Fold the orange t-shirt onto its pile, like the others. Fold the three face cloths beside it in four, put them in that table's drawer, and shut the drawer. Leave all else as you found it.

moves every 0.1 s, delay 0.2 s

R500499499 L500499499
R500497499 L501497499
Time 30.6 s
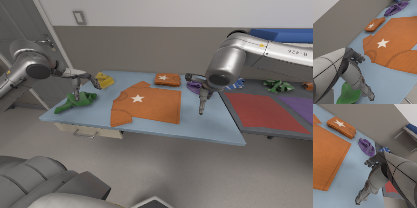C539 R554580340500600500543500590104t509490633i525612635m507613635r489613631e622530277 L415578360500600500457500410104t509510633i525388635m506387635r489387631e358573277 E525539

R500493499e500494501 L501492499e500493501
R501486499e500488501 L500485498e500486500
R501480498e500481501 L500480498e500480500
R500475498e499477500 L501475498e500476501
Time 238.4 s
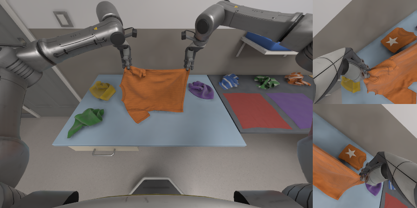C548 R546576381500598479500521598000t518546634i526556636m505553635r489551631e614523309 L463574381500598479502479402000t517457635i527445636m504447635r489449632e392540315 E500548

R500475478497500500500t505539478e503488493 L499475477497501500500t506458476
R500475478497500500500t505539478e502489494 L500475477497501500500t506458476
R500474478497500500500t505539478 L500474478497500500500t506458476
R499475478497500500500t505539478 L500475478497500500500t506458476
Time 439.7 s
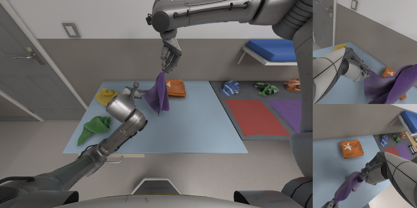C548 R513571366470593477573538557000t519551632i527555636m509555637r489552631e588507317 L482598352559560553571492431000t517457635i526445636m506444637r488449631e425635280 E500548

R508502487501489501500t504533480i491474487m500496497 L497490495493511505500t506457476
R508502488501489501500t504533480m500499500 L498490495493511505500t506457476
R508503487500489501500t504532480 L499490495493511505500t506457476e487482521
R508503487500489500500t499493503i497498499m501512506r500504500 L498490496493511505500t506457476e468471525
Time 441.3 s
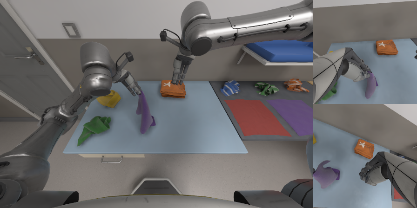C548 R524576346483593468525535590000t518549632i527558637m506549633r489555631e611512308 L480586342547587490523476406000t517457635i526445636m506445637r488449631e397595307 E500548

R503502487500491502500 L502491493496511507500t506457476e490464508
R503502487500491502500 L501491493496511507500t506456476e492464507
R503502488500491501500t500498499 L502492493497511508500t506457476e494464507
R502501488501492501500i499498499 L503491493497512508500t506457476e496464507
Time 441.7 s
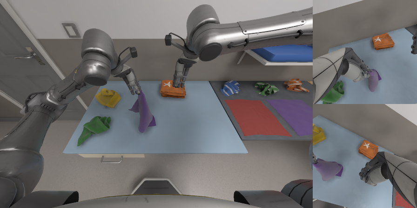C548 R526577342485593467512535593000t518549632i527558637m506550633r489555631e615513305 L480583339534591478511473404000t517457635i526445636m506446637r488449631e392579311 E500548

R501501487501492502500 L503492493496511507500t506457476e498465506
R501501488500492502500t500499500 L502492493497510507500t506457476e500469505
R502501491500493501500 L502493494498508505500t506458476e503475504
R501501494500495501500 L501495496498506503500t506458476e501485502
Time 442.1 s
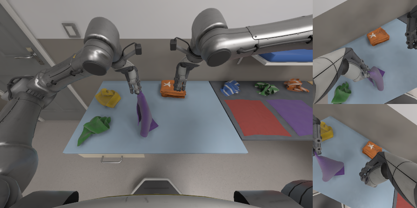C548 R526578337488593466499534594000t518548631i526557636m506551634r489555631e619515302 L480580336519593468498468405000t517456635i526445636m506447636r488449631e391563314 E500548

Lt506458476e502495501
Lt506458476
L500499499t506458476
Lt506458476
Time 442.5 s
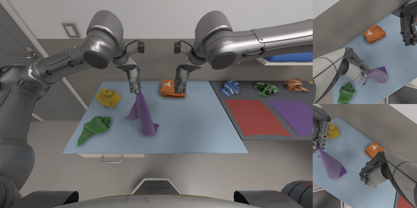C548 R527579334489593465492534594000t518547632i526557636m506553635r489555631e621516301 L481579335510593465492465407000t517456635i526445636m506448636r488449631e391556315 E500548

Lt506458476
Rm500500499 Lt506458476
Rm500499500 Lt506458476
Lt506458476
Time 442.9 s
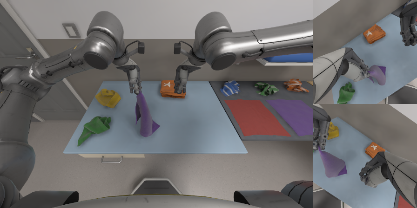C548 R527579334489593465492534594000t518547632i526557636m506554635r489555631e621516301 L481579335511593465492465407000t517456635i526445636m506448636r488449631e391557315 E500548

Lt506458476
Lt506458476
Lt506458476
Lt506458476
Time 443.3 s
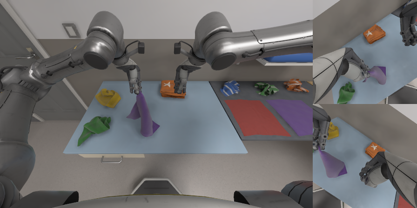C548 R527579334489593465492534594000t518547632i526557636m506553635r489555631e621516301 L481579335511593465492465407000t517456635i526445636m506448636r488449631e391557315 E500548

Ri499498500 Lt506458476
Lt506458476
Lt506458476
Rt500501500 Lt506458476
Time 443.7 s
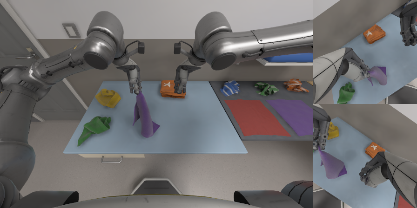C548 R527579334489593465492534594000t518547632i526557636m506553635r489555631e621516301 L481579335511593465492465407000t517456635i526445636m506448636r488449631e391557315 E500548

Ri500498499 Lt506458476
Lt506458476
Lt506458476
Lt506458476
